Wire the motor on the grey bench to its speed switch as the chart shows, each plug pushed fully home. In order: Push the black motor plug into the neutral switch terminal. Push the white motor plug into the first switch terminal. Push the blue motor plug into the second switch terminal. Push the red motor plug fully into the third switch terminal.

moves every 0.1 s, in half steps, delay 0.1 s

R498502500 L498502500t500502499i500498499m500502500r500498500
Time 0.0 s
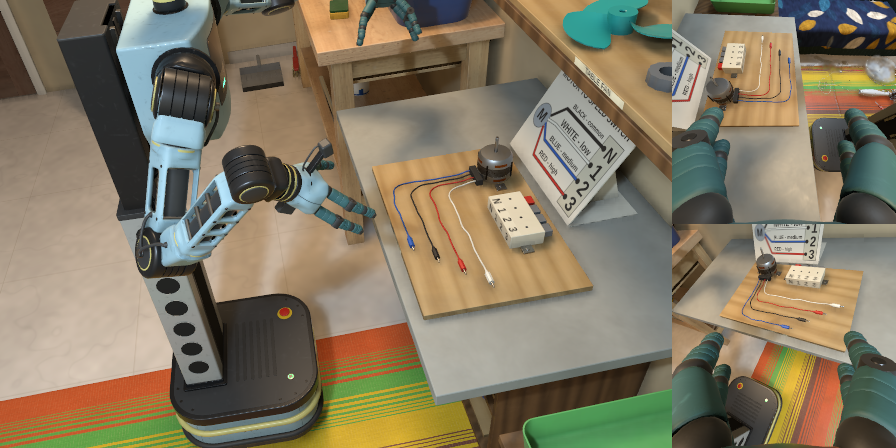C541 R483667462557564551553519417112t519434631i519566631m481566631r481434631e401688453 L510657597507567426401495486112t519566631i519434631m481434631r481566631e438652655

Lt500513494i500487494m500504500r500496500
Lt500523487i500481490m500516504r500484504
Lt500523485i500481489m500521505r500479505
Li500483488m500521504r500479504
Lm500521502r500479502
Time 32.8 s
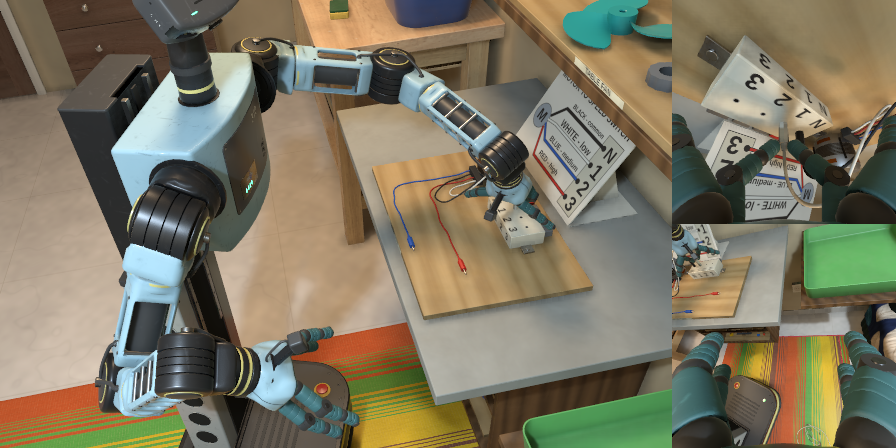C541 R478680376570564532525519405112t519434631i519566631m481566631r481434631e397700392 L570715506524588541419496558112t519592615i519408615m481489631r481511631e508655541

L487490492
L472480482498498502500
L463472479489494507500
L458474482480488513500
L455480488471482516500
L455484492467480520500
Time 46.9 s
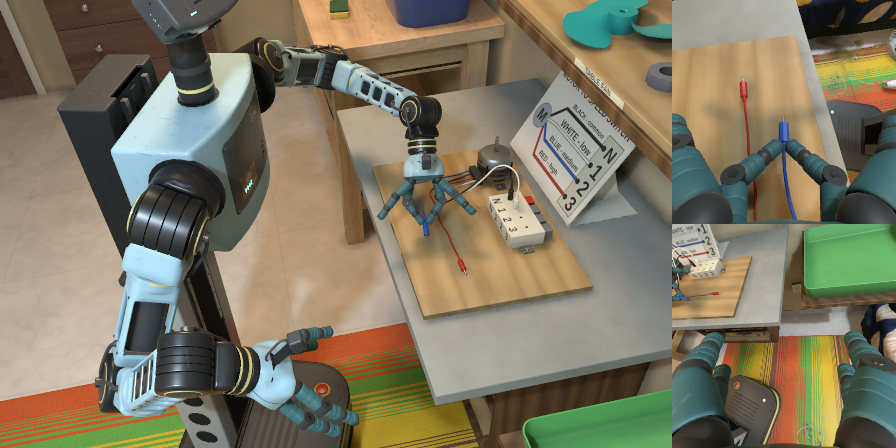C541 R478679376570564532525519405112t519434631i519566631m481566631r481434631e398701392 L524712496499579439400500502112t519592615i519408615m481492631r481509631e475673585

L545480494537518497500
L551478493539518495500
L553478493539518495500
L557480494539518493500
L557482494537520493500
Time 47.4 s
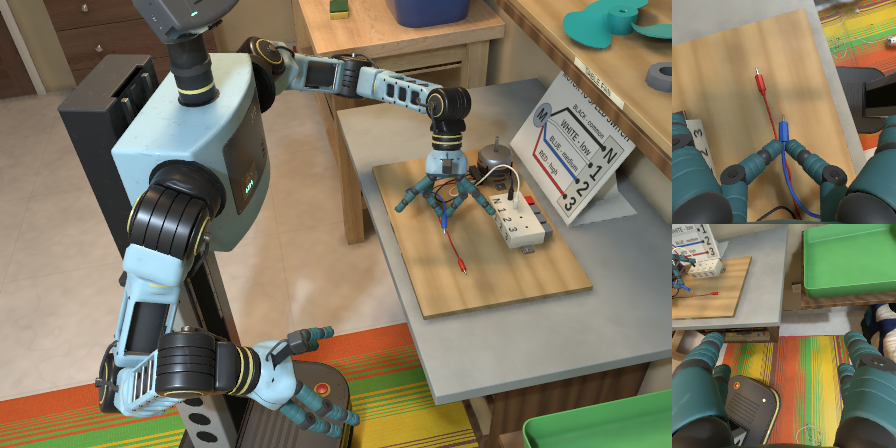C541 R478680376570564532525519405112t519434631i519566631m481566631r481434631e398701392 L535708495494593463401500515112t519592615i519408615m481492630r481509631e491671571

L559484494538520491500
L559486496538518489500
L559488496538518489500
L559492498538518487500
L557494498536520487500
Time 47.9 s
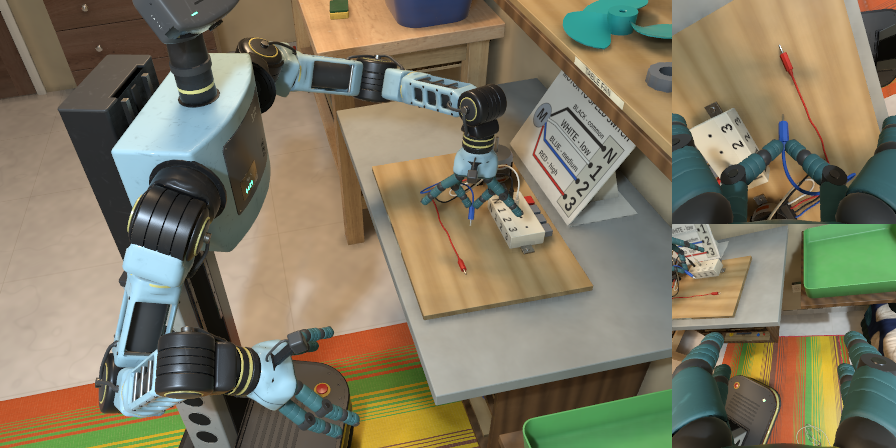C541 R478680376570564532525519405112t519434631i519566631m481566631r481434631e397701392 L547705494496599489404499528112t519592615i519408615m481492630r481509631e501666558

L557498500536520485500e531450438
L554500502536520485500
L550504503535520483500
L546506504535520481500
L542512506533520480500
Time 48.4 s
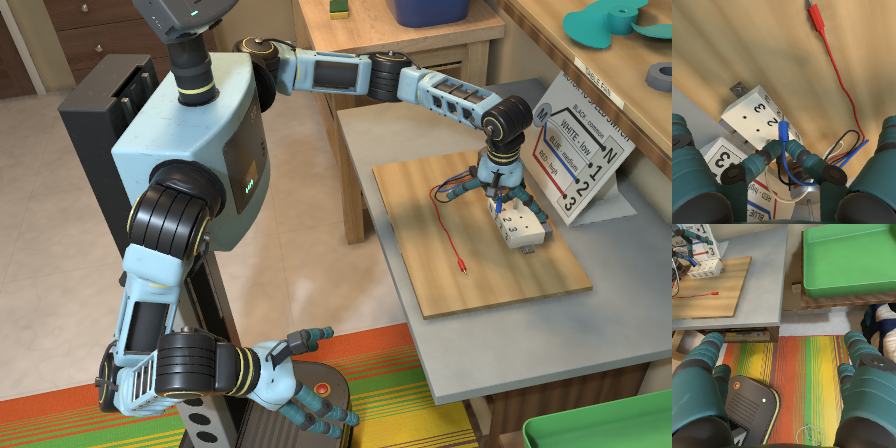C541 R478680376570564532525519405112t519434631i519566631m481566631r481434631e397700392 L561704495508598519410498543112t519592615i519408615m481492630r481509631e508656541

L537514507533520480500
L531518508531520480500
L525520510529518480500
L517522510522514485500e502490488
L513522510514510490500e503488492
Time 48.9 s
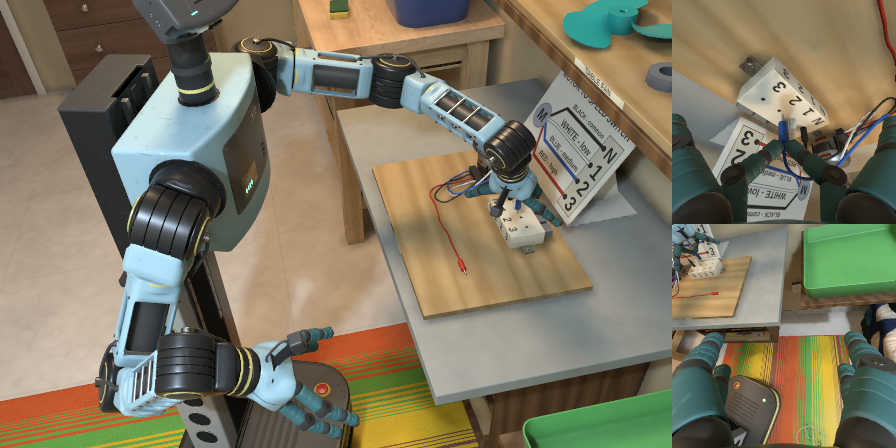C541 R478680376570564532525519405112t519434631i519566631m481566631r481434631e397700392 L570707497525588540417499556112t519592615i519408615m481492630r481509631e508655535

L507514509
hold
hold
L498502502
hold
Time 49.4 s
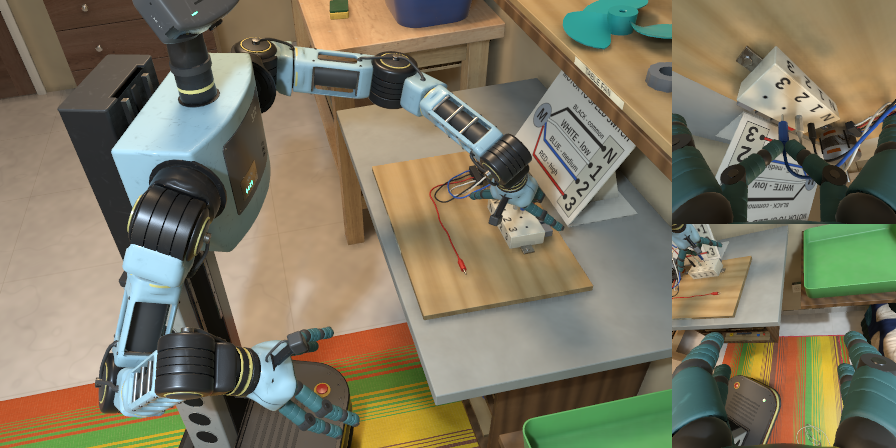C541 R478680376570564532525519405112t519434631i519566631m481566631r481434631e397700392 L571709498529586543419499558112t519592615i519408615m481492630r481509631e509654535

L498504502
L498508502501500504500
L500512502501498508500
L500514502501498508500
L498516500
L498516502
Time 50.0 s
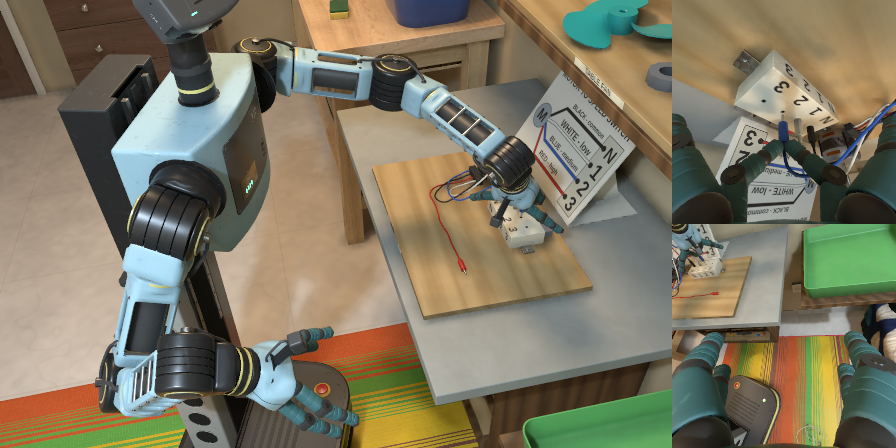C541 R478680376570564532525519405112t519434631i519566631m481566631r481434631e397700392 L571711498525586544418495557112t519592615i519408615m481492630r481509631e508655532

L498514502
L500510502
hold
hold
hold
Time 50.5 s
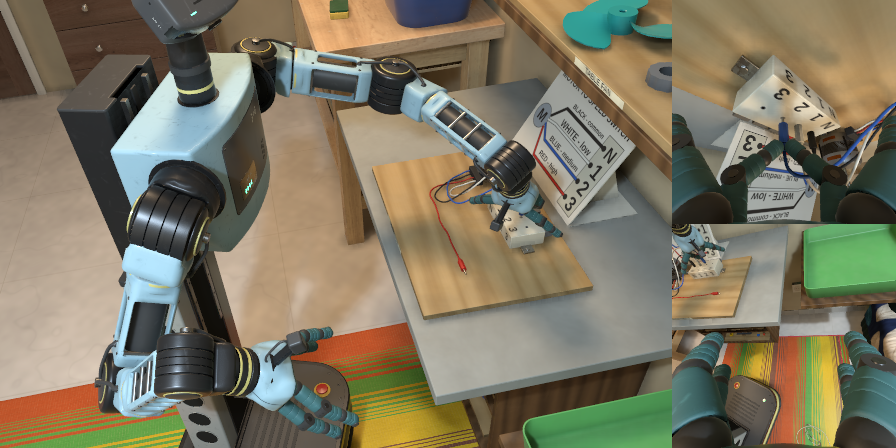C541 R478680376570564532525519405112t519434631i519566631m481566631r481434631e397700392 L571713498525586544418495557112t519592615i519408615m481492630r481509631e508655531

L497510504
L497516504
L499522504
L499524504
L499524504
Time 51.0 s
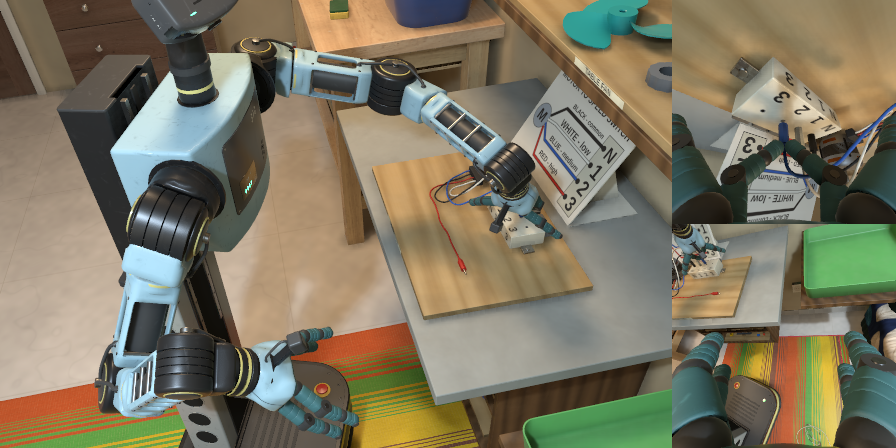C541 R478680376570564532525519405112t519434631i519566631m481566631r481434631e397700392 L571714498526586544418495557112t519592615i519408615m481493630r481509631e508656531

L499526504
hold
hold
L501516504
L501510504
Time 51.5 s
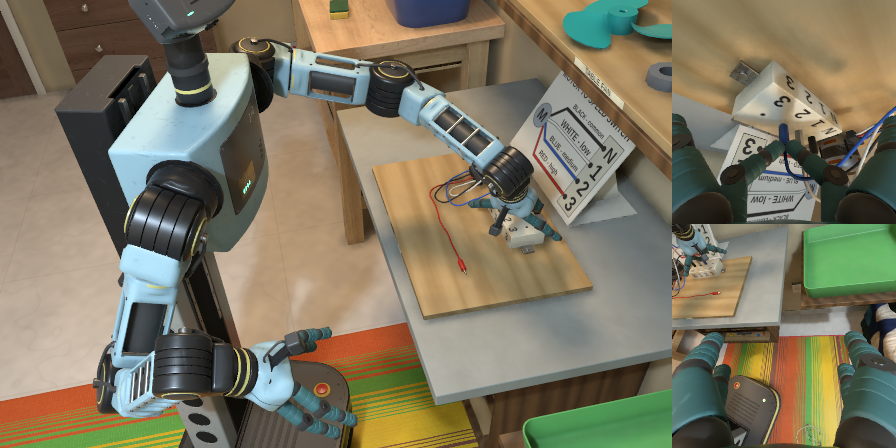C541 R477680376570564532525519405112t519434631i519566631m481566631r481434631e397700392 L571715497526586544418495557112t519592615i519408615m481493629r481509630e508656530

L501506504
L499504504
L499504504
hold
hold
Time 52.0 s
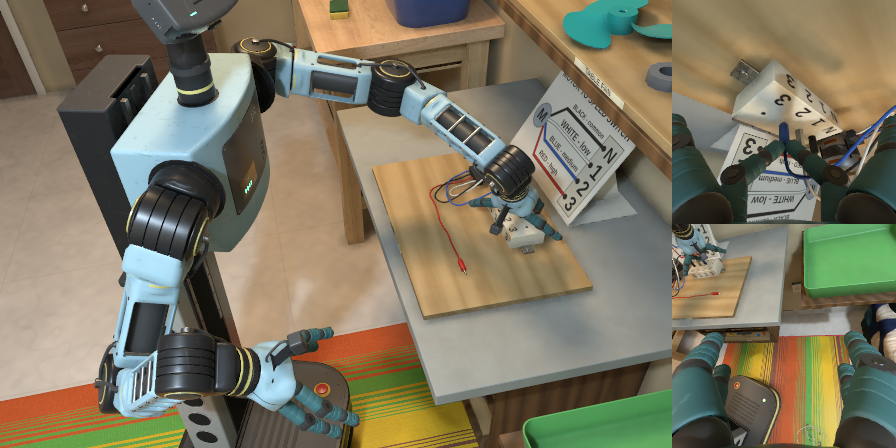C541 R478680376570564532525519405112t519434631i519566631m481566631r481434631e397700392 L571714498526586544418495557112t519592615i519408615m481493629r481509631e508656531

L497510504
L499514504
L499518504
L499522504
L499526504
L501526504
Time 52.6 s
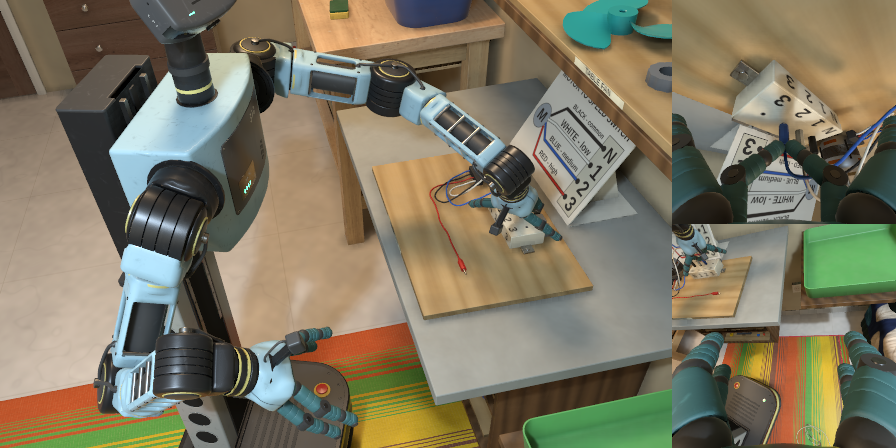C541 R477680376570564532525519405112t519434631i519566631m481566631r481434631e397700392 L571715498526586544418495557112t519592615i519408615m481493629r481509631e508657530

hold
hold
L499512504
L499506504
L499500504
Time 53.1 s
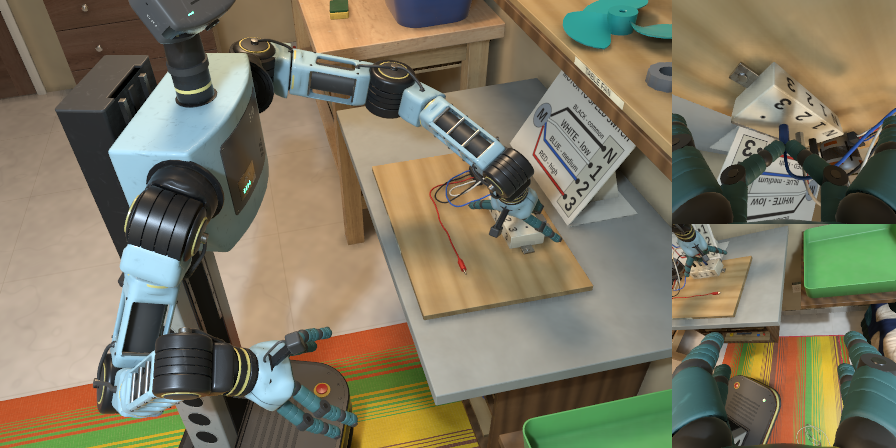C541 R477680376570564532525519405112t519434631i519566631m481566631r481434631e397700392 L571716498526586544418495557112t519592615i519408615m481493629r481509630e508656530

L499496504
hold
hold
hold
L498500502
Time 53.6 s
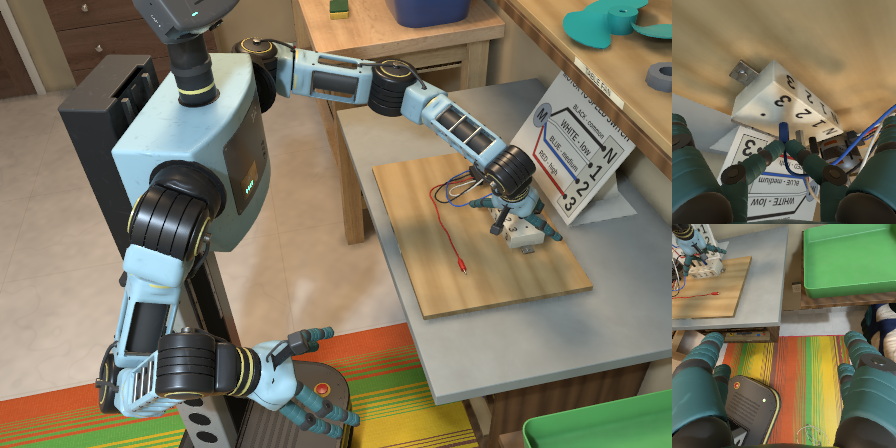C541 R478680376570564532525519405112t519434631i519566631m481566631r481434631e397700392 L571715498525586544418495557112t519592615i519408615m481493630r481509631e508656531

L498500502m500496500r500502500
Lm500493500r500504500
Lm500490500r500506500
Lm500494500
Lm500500501r500501500
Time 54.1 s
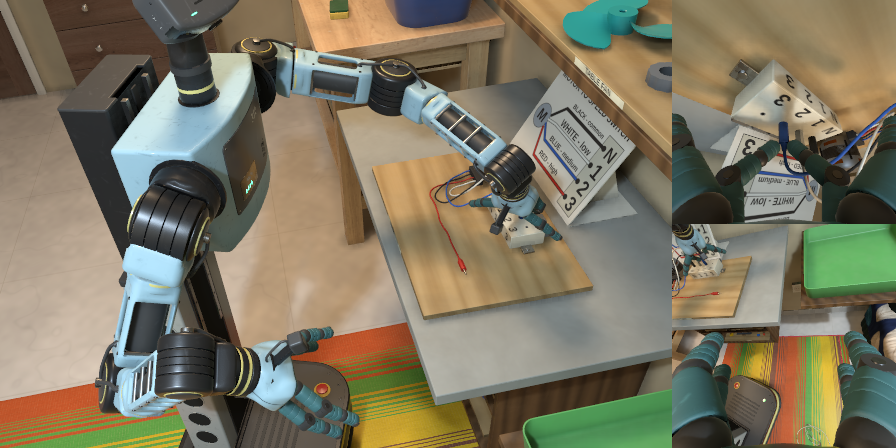C541 R478680376570564532525519405112t519434631i519566631m481566631r481434631e397700392 L571715498525586544418495557112t519592615i519408615m481486630r481513631e508656531

Lm500503501r500498500
hold
Lm500502501
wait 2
L487490490
L477480479498500502500
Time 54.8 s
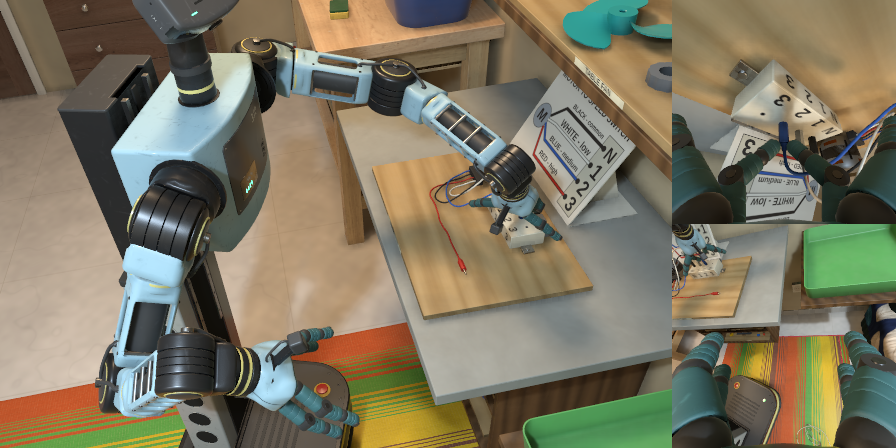C541 R478680376570564532525519405112t519434631i519566631m481566631r481434631e397700392 L571715498525586544418495557112t519592615i519408615m481489631r481511631e508656531

L469472474489494507500
L469474475480486513500
L471478480471482518500
L472482484467480520500
L472486486465480519500
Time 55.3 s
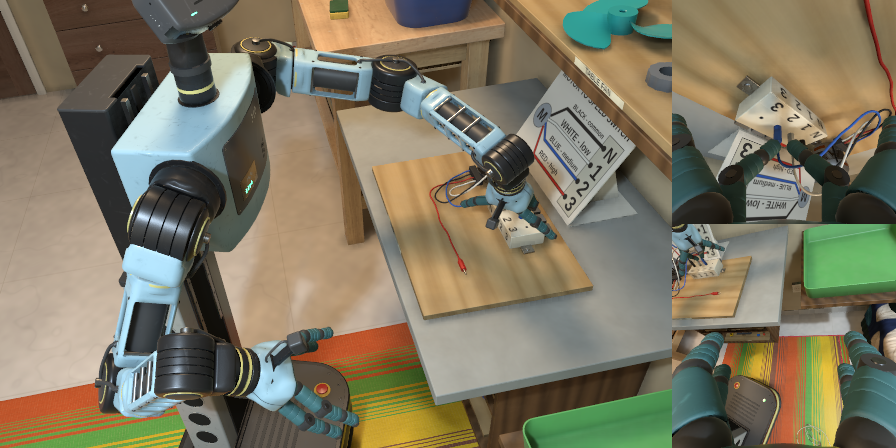C541 R478680376570564532525519405112t519434631i519566631m481566631r481434631e397700392 L565709492515593534415495552112t519592615i519408615m481489631r481511631e509654534

L471488488463478517500
L471492490463478517500
L469494490464478515500
L469496492462480515500
L469496492462480513500e487526547
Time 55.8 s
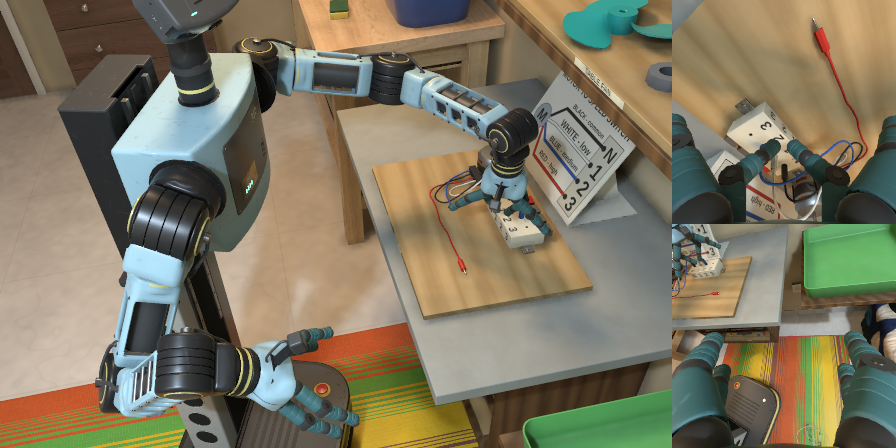C541 R478680376570564532526519405112t519434631i519566631m481566631r481434631e397700392 L558707488500600508408496538112t519592615i519408615m481489631r481511631e508657542

L469500494462480513500
L469502494462480511500
L468504496460480511500
L468506498460480509500
L468508498460480509500
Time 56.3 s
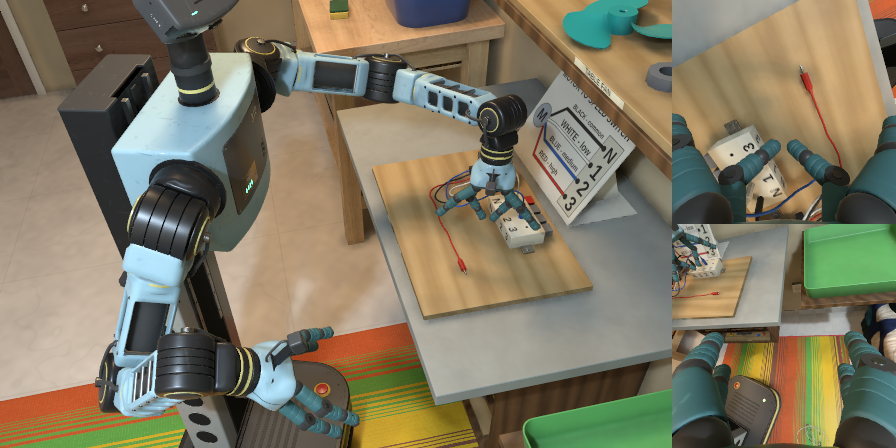C541 R478680376570564532526519405112t519434631i519566631m481566631r481434631e397700392 L551706485492597478403498525112t519592615i519408615m481489631r481511631e503664554

L470510498461480507500
L470512498459480506500
L472516500459480504500
L472518500459480504500
L473518502459482502500
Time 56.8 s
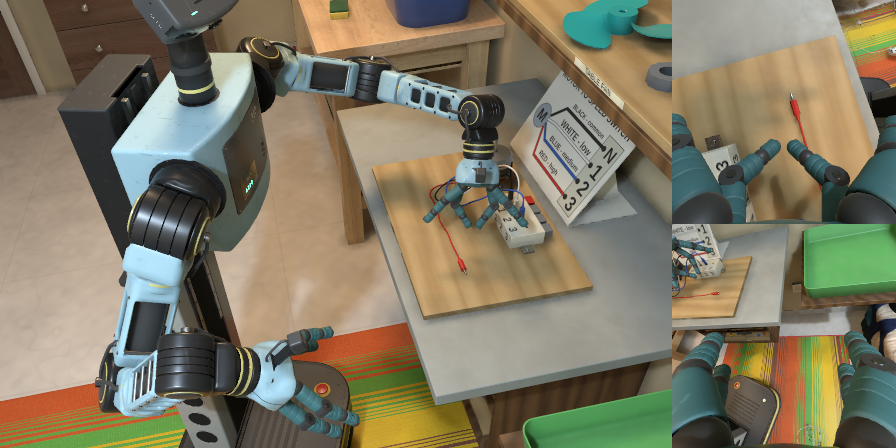C541 R478680376570564532526519405112t519434631i519566631m481566631r481434631e397700392 L545708484493587452401499511112t519592615i519408615m481489631r481511631e496670565

L476520501460482500500
L478522501458482500500
L480524501458482498500
L481526503460480498500
L485526504460480496500
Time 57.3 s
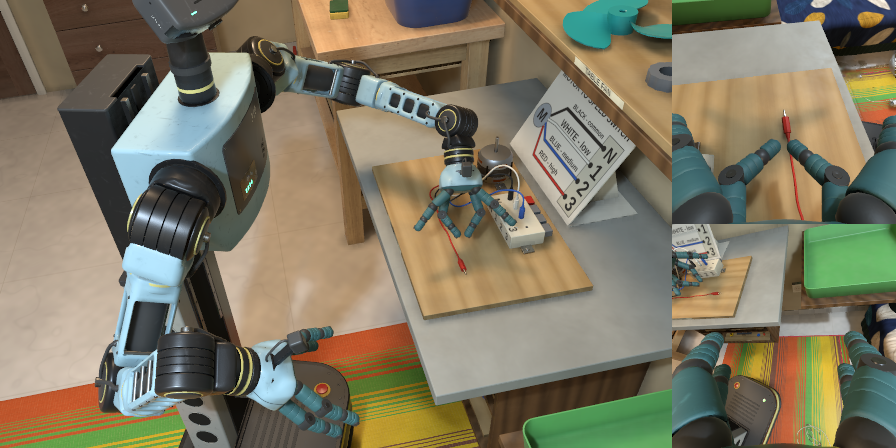C541 R478680376570564532526519405112t519434631i519566631m481566631r481434631e397700392 L540712483503566425400499496112t519592615i519408615m481489631r481511631e481678577

L488528502462482495500
L492526501470486496500
L494524501480490497500
L498516500
L498510500
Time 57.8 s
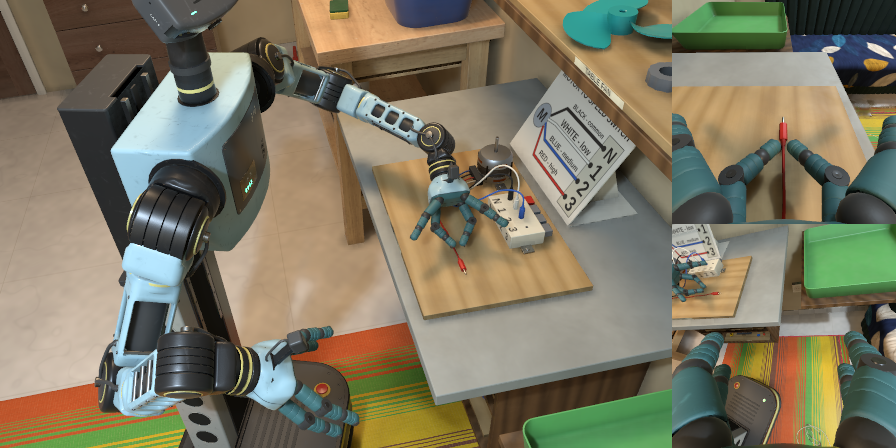C541 R478679376570564532525519405112t519434631i519566631m481566631r481434631e397700392 L539717483513548413401499485112t519592615i519408615m481489631r481511631e473682579

hold
hold
hold
L501510494500500498500
L504520486
L504528486
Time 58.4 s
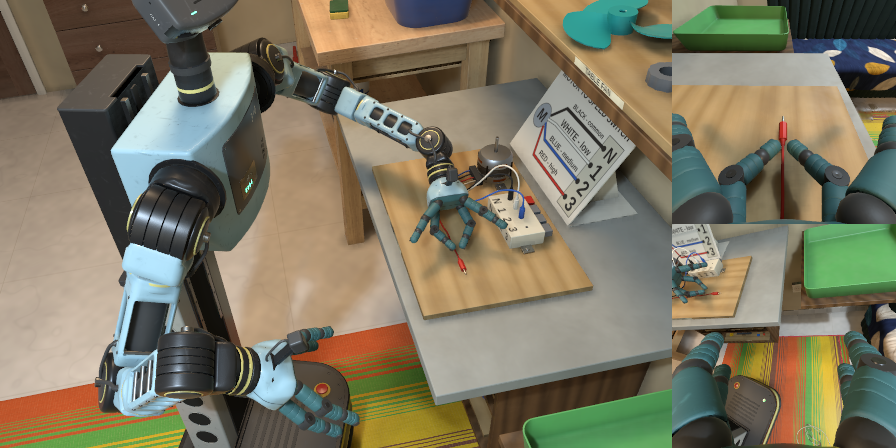C541 R478679376570564532525519405112t519434631i519566631m481566631r481434631e397700392 L539718483514546413401500484112t519592615i519408615m481489631r481511631e472684578

L502528488
L499524492500498498500
L499516492
L499510492
L501506492500500500500
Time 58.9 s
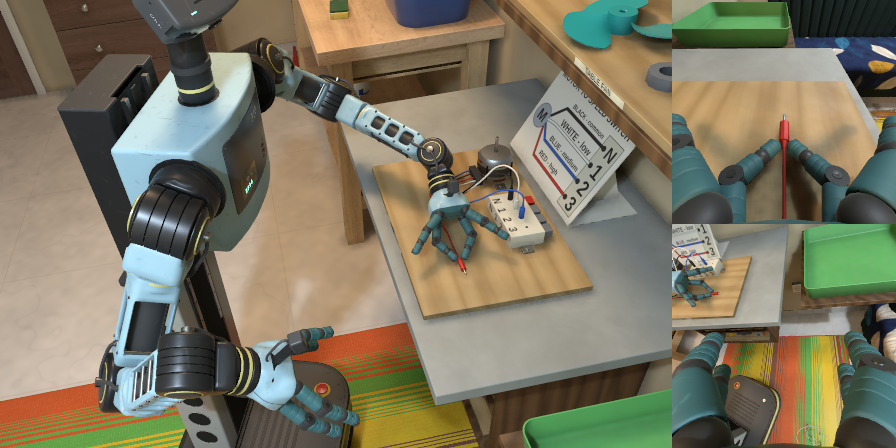C541 R478680376570564532525519405112t519434631i519566631m481566631r481434631e397700392 L539723480515546413401501484112t519592615i519408615m481489631r481511631e473687576

L501504494r500500501
hold
hold
Lr500501502
Lm500499501
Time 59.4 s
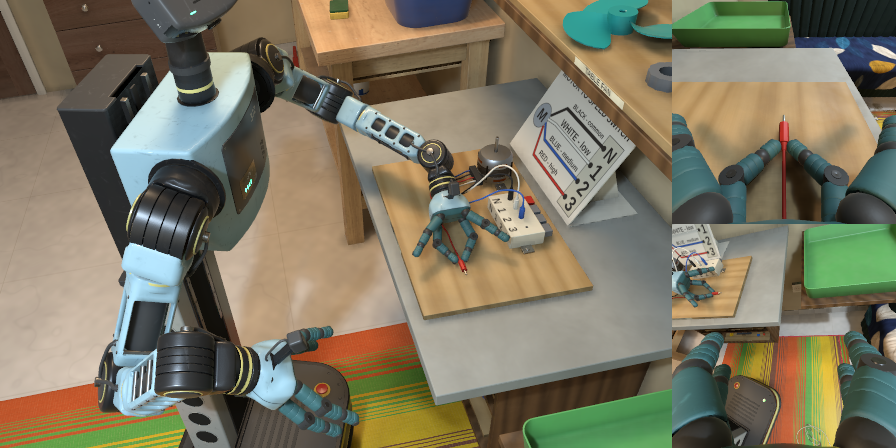C541 R478679376570564532525519405112t519434631i519566631m481566631r481434631e397700392 L539723479515546413401501484112t519592615i519408615m481489631r481511631e473687575

Lm500507497r500501501
Lm500508497r500488495
Lm500508496
Lm500512494r500489494
Lm500516492
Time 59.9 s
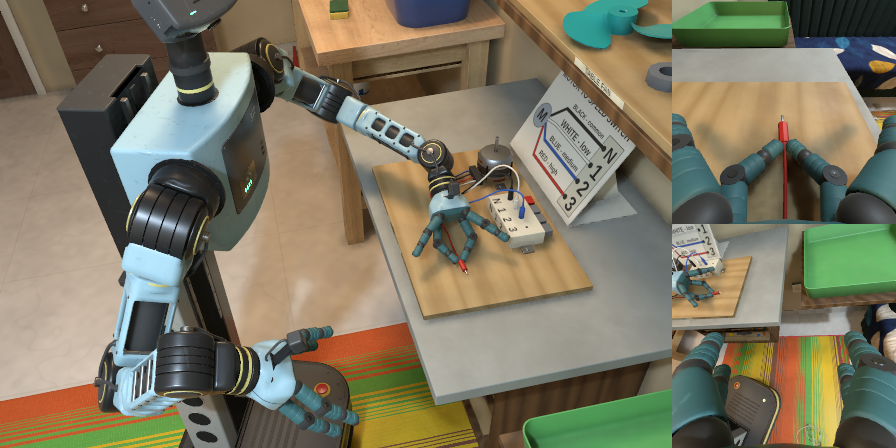C541 R478679376570564532525519405112t519434631i519566631m481566631r481434631e397700392 L539723479515546413401501484112t519592615i519408615m481492630r481509631e473687575

Lm500517491
Lm500517491
Lm500517490
Lm500517490
hold
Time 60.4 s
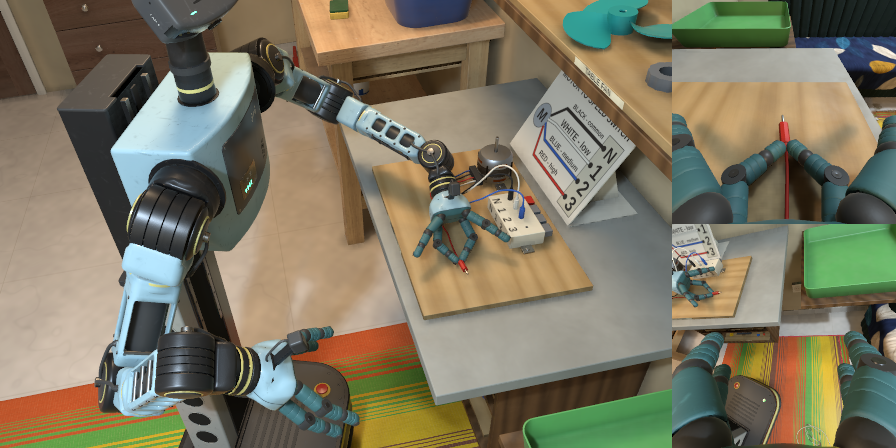C541 R478680376570564532525519405112t519434631i519566631m481566631r481434631e397700392 L540723479515546413401501484112t519592615i519408615m481495629r481511631e473687575

hold
Lm500505497r500496500
Lm500500498
Lm500496499r500497500
Lm500494500r500497500
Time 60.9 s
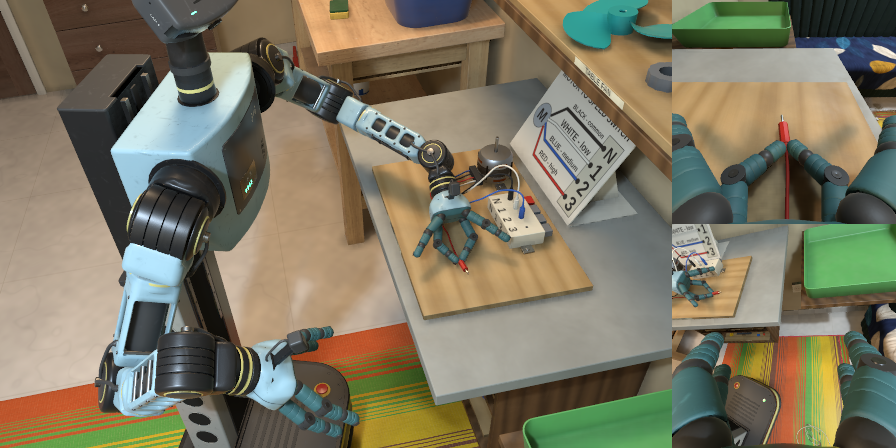C541 R478680376570564532525519405112t519434631i519566631m481566631r481434631e397700392 L540723479515546413401501483112t519592615i519408615m481494629r481511631e473687575

Lm500494501r500498500
Lm500494502r500499500
Lm500499502r500501500
Lm500502501r500503500
Lm500504500r500504500
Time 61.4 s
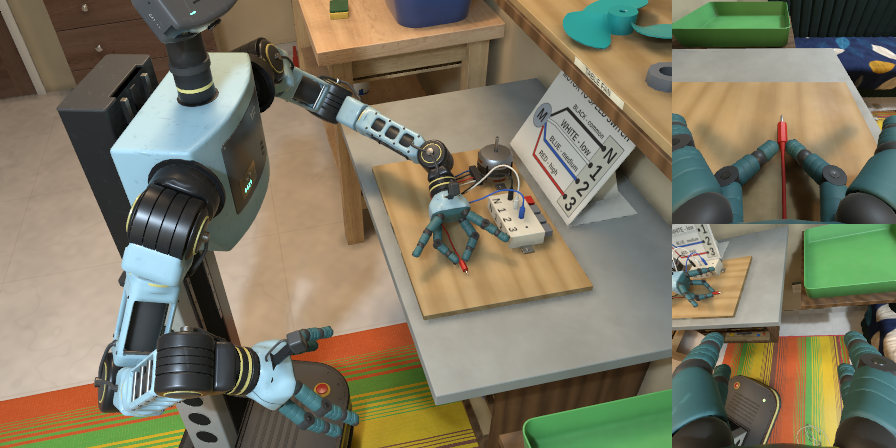C541 R478680376570564532525519405112t519434631i519566631m481566631r481434631e397700392 L539723479515546413401501484112t519592615i519408615m481487630r481510631e473687575

Lr500505500
Lr500506501
hold
Lr500506502
L496502501r500505503
L495494507500496500500r500504503
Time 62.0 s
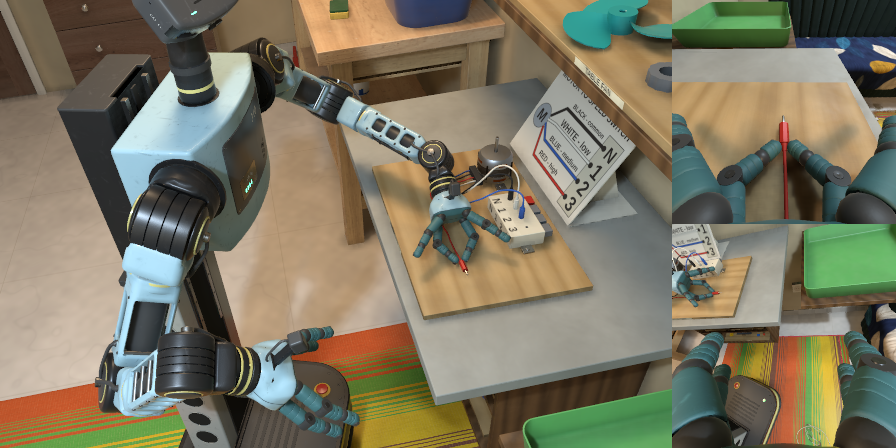C541 R478680376570564532525519405112t519434631i519566631m481566631r481434631e397700392 L540723479515546413401501483112t519592615i519408615m481490630r481512630e473687575

L496488512500494500500r500502503
L499494508500494500500r500500502
L500506500m500500501r500497499
L501514492m500499501r500497498
L502510488
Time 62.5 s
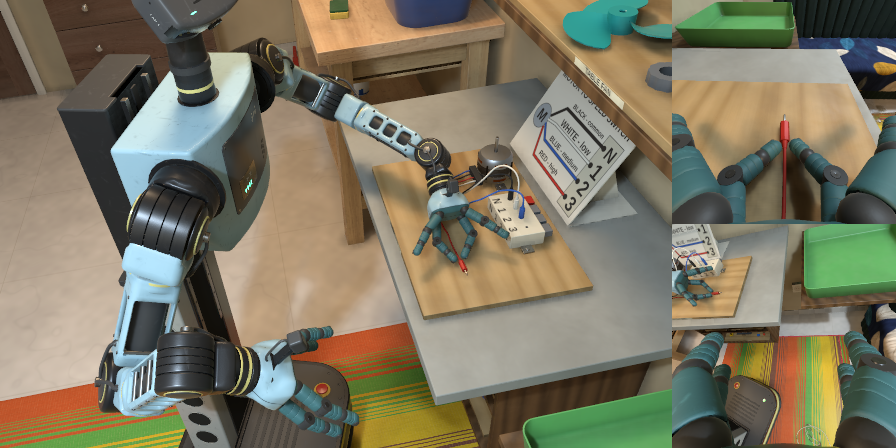C541 R478680376570564532525519405112t519434631i519566631m481566631r481434631e397700392 L540723480518546413402501480112t519592615i519408615m481490630r481512632e472686576

hold
Lr500498499
hold
hold
Lm500508497r500491496
Lm500512495r500487494
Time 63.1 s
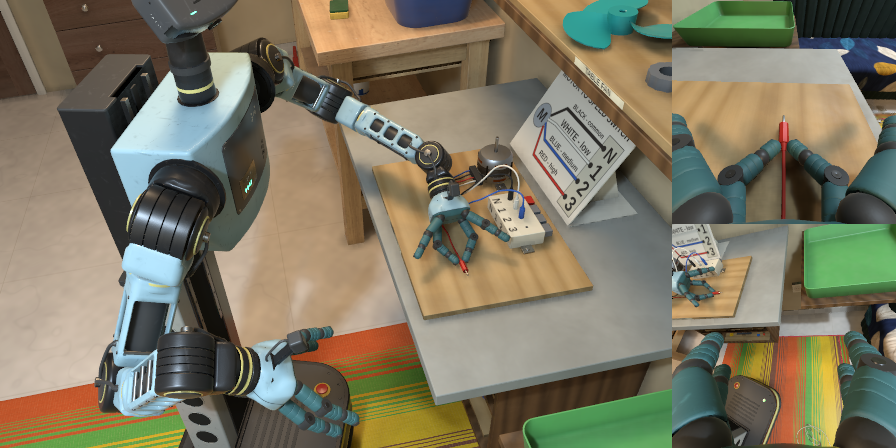C541 R478680376570564532525519405112t519434631i519566631m481566631r481434631e397700392 L540723478518546413402501480112t519592615i519408615m481490630r481510631e473687575

Lm500516493
Lm500517492
Lm500517491
Lm500517491
Lm500517491
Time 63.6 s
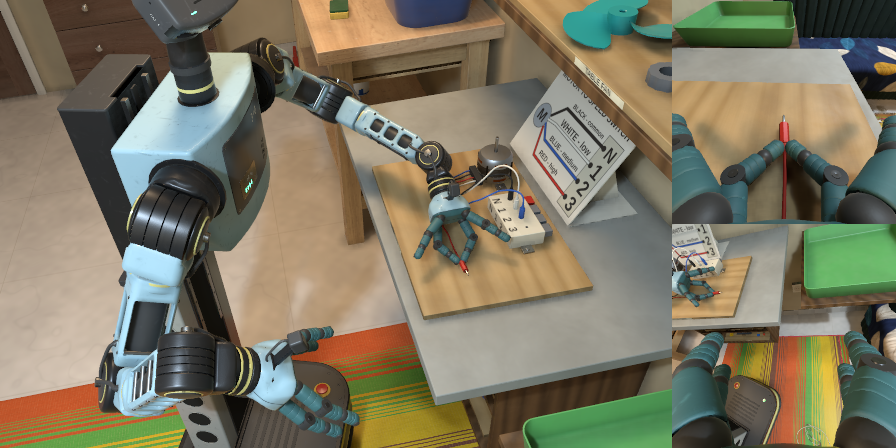C541 R478680376570564532525519405112t519434631i519566631m481566631r481434631e397700392 L540723478518546413402501480112t519592615i519408615m481493629r481509630e473687575

Lm500517491
hold
hold
Lm500492502r500502500
Lm500487503r500503500
